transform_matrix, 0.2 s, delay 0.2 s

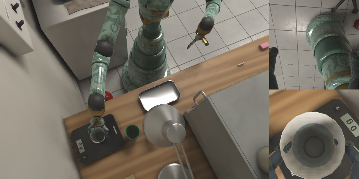R 515 -512 102, 56 -31 -77, -49 -87 0, 51, tips 0 -33 96, 0 29 97. L 249 151 18, 0 0 -100, 0 -100 0, 83, tips 0 50 96, 0 -49 97. Camera 663 -399 941, -31 13 -94, 40 92 -1
right matrix: 0.671 -0.488 0.558 0.515 -0.375 -0.873 -0.313 -0.512 0.640 0.000 -0.769 0.102; gripper: 0.051; thumb: 0.000 -0.033 0.096; index: 0.000 0.029 0.097
left matrix: 1.000 0.000 -0.002 0.249 0.000 -1.000 0.002 0.151 -0.002 -0.002 -1.000 0.018; gripper: 0.083; thumb: 0.000 0.050 0.096; index: 0.000 -0.049 0.097

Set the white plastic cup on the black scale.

right matrix: 0.661 -0.496 0.563 0.514 -0.384 -0.868 -0.313 -0.511 0.644 -0.009 -0.765 0.086; gripper: 0.036; thumb: 0.000 -0.029 0.097; index: 0.000 0.023 0.096
left matrix: 1.000 0.000 -0.002 0.249 0.000 -1.000 0.001 0.151 -0.002 -0.001 -1.000 0.018
